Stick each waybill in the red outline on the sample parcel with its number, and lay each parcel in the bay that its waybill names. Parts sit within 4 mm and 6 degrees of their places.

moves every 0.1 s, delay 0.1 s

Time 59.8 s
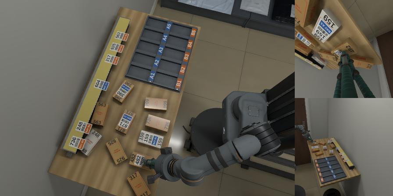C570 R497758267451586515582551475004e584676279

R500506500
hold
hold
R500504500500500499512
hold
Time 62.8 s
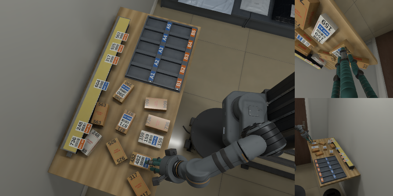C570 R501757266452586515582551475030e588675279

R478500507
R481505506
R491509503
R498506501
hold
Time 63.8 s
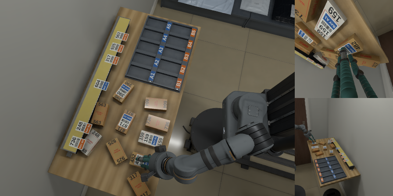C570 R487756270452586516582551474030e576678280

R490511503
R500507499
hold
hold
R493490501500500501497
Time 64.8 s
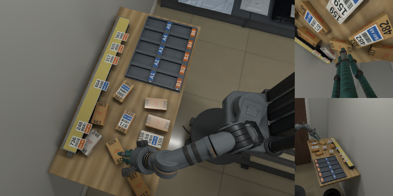C570 R465751276443580519576560476026e563683281

R445497513503500511500
R445497513502500510500
R447500512502500510500
R451503512502499509500
R462507509501499506500
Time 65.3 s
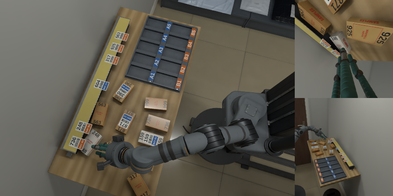C570 R438751283431569523566572479026e545695283

R474509507
R486506503500500502500
hold
hold
hold
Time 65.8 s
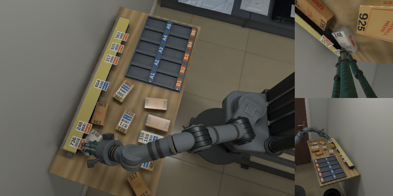C570 R430754285429567523564574479026e539699284

R500501501
hold
hold
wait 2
R495505501
R490509503
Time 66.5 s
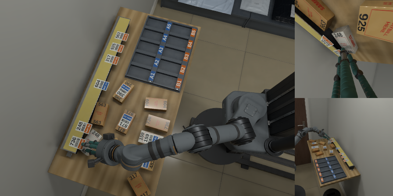C570 R430754285429567523563574479026e539700284

R487508504
R488502504
R491495503
R493492501
R494493501
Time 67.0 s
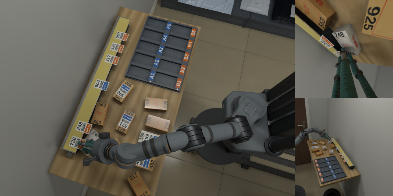C570 R425755287430567523564574479026e534703285

hold
hold
hold
hold
hold
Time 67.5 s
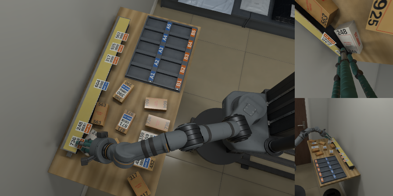C570 R424754287429567523563574479026e533703286

R500500500500500500474
R500500500
hold
hold
hold
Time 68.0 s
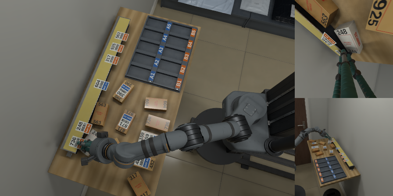C570 R424754287429567523563574479007e533703286

hold
hold
hold
hold
hold
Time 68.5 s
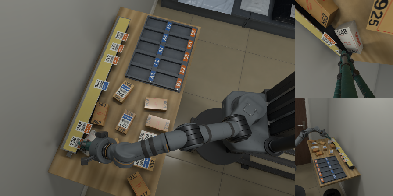C570 R424755287429567523563574479005e533703286

R499492500
R499484500
R504473501
R513467503500499500500
R529474509499500497500
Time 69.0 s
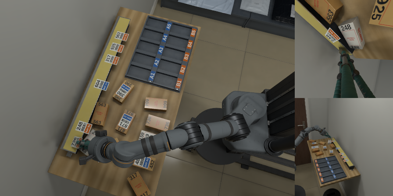C570 R426745288429567522564574480005e535699287

R544487515499500495500
R553495517499500494500
R556499517498501493500
R555503518498501493500
R555504519499501493500
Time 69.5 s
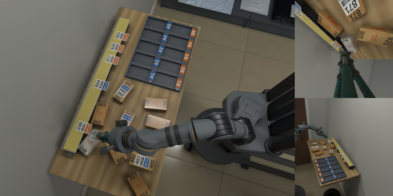C570 R452741296435573520570568477005e558681291

R556503519499501493500
R555502518499501492500
R554503518498500492500
R554503518498500493500
R555503518499500493500
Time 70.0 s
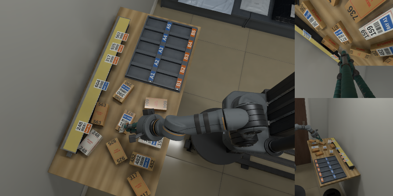C570 R481742305443580517576560476005e582671296

R555503518499501493500
R553504518499501493500
R549505516499500493500
R537511510499500495500
R522517504
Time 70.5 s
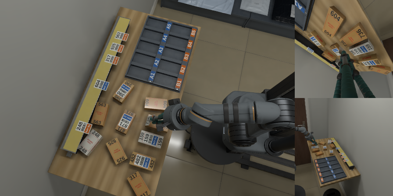C570 R506744312450585515581552475004e599669297

R514518500500501498500
R511514497
R507507498500500499500
hold
hold
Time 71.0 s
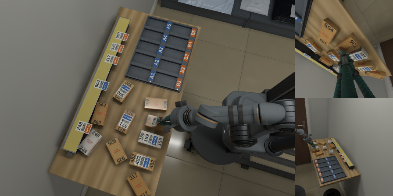C570 R513750312452586515582550474004e604669296

hold
hold
R501504500499500497500
R502507500498501494500
R501508500498501492500
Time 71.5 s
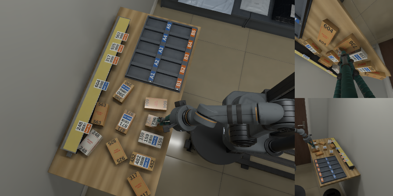C570 R513752312456589514584546473004e602669297

R501508500497500492500
R501508499497500493500
R501507500498500494500
R502507499499500495500
R501508500499500497500
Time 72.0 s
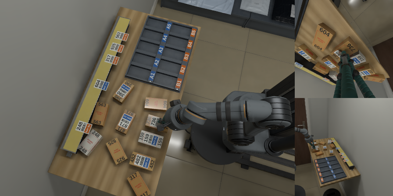C570 R514756312468594511589534471004e594669298

R500509500502500498500
R500508499505500498500
R500505498
hold
hold
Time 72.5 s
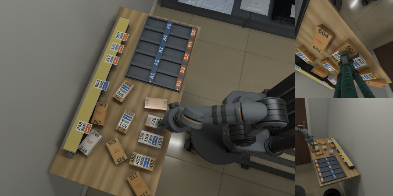C570 R514758312470594515590534472004e592669298

hold
R501503499500500499512
hold
hold
hold
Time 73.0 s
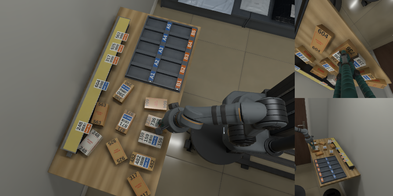C570 R514759312470594515590533473015e591669298

hold
hold
R500502500499500500500
R500502501494500502500
R500502502490501503500
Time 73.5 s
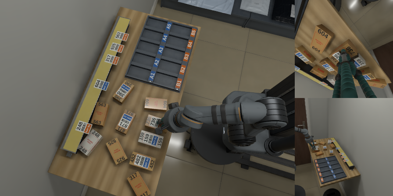C570 R514759312469594512590533472017e592669298

R500502501492501502500
hold
hold
R500503500
R500503500500500500512
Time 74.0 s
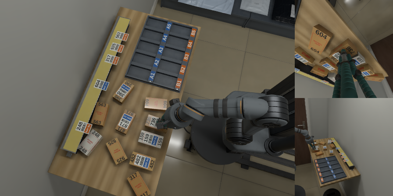C570 R514758312467594506589533469017e593669299

hold
hold
hold
hold
hold
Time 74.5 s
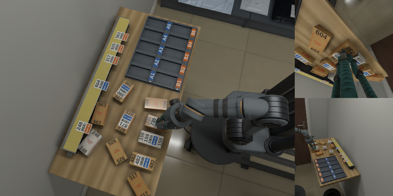C570 R514758312467594506589533469028e593669299

R501500499502500499500
R504496497505500500500
R508493496506500506500
R510491497506500513500
R508494498504500511500
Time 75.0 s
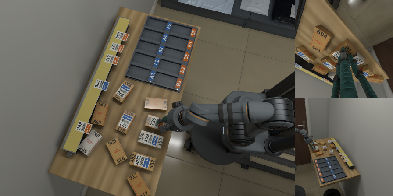C570 R517756311460591513586542472029e602669296

hold
hold
hold
hold
hold
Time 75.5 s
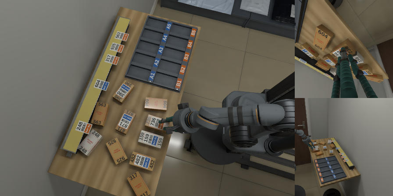C570 R517756311456589514584546472029e605669296

hold
R491500502501501502500
R484500503501501505500
R486505503501501504500
R493509502
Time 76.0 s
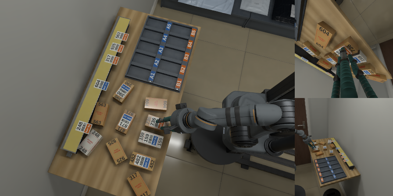C570 R513756312453587516582550472029e602669296

R498507501
hold
R499497501
R496492502
R481492507
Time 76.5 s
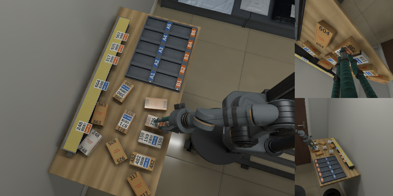C570 R511756312453587516582550472029e601669296

R468498511
R474507508
R490511503
R500506500
hold
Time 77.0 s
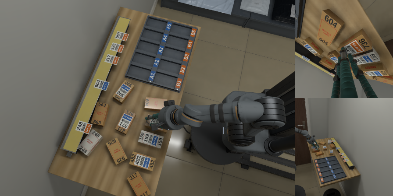C570 R502757315452586516582550472029e591669298

hold
R501492510500497500540
R502483523501494502540e510499504
R502485538501491503540
R503494546501489503540
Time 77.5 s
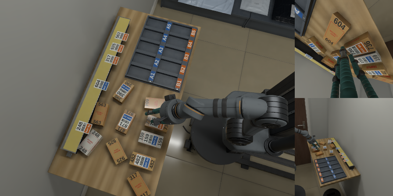C570 R503753324449585513582552479045e594669300

R501503544501489503535
R500507534500490503500e490500512
R501505518500493502500
R501502505501497501500
hold
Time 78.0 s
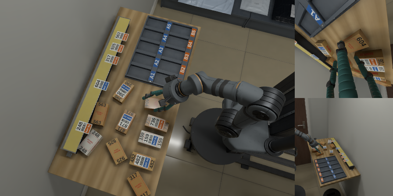C570 R503754339444583506582556490080e590669306

hold
hold
hold
R500509500
R500518500e491500502
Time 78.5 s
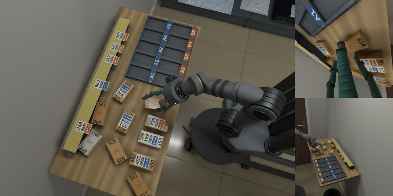C570 R503756339444583506582556491080e590669306

R500521500e488500502
R501519499e490500503
R501511500e494500502
R501504500
hold
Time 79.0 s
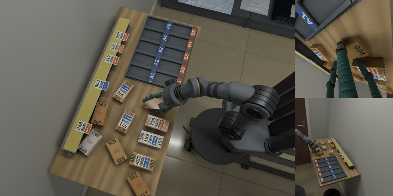C570 R504763339444583506582556491080e586669307

hold
R500500500500500500485
hold
hold
hold
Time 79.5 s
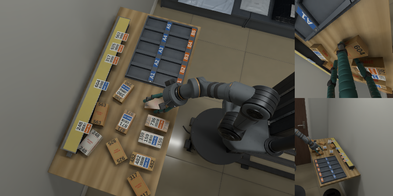C570 R504763338444583507582556491068e586669307

hold
hold
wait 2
R499488500500505500500
R499477501500509500500
R500476501500503500500
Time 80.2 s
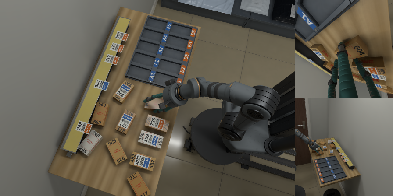C570 R503760338445583509582556487067e589669304

R500483501500494500500
R498490501500486500500
R498493499500482500500
R499494498500481500500
R499495498500481500500
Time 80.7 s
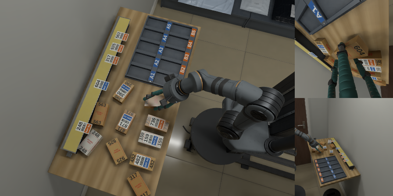C570 R503753338444583499583556502067e588669307

R500496499499481500500
R500496499499481500500
R500496499500480500500
R500496499500480500500
R500496499500481500500
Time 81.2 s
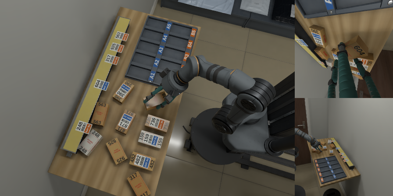C570 R503750338448583479577556531067e581669316

R500497499500481500500
R500497499500481500500
R500496499499481500500
R500496499499481500500
R500496499500481501500
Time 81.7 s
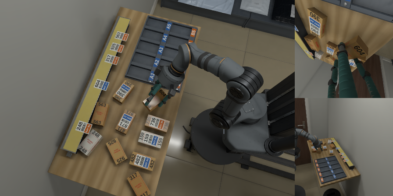C570 R503748337459583462561556556067e574670327

R501497499500482501500
R501497499499482500500
R501496500499481500500
R500496500500481500500
R500497499500481500500
